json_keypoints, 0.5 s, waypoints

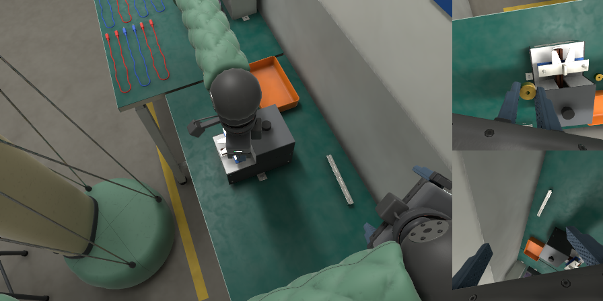R 898 -269 329, 22 56 -80, -61 -56 -56, 110. L 659 -82 198, 0 0 -100, 9 100 0, 23. Base. Camera 666 -416 836, -6 47 -88, 99 -6 -10
{"right": {"points": [872.3, -335.9, 425.1, 938.0, -232.4, 365.1, 858.5, -305.5, 292.8]}, "left": {"points": [659.6, -82.0, 318.2, 661.0, -60.3, 198.3, 657.3, -102.9, 198.2]}, "base": [0.0, 0.0, 0.000]}

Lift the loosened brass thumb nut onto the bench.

{"right": {"points": [872.2, -335.7, 425.3, 937.9, -232.2, 365.2, 858.4, -305.3, 292.9]}, "left": {"points": [667.4, -109.0, 306.0, 676.7, -105.1, 186.0, 657.8, -112.5, 186.0]}, "base": [0.0, 0.1, 0.000]}
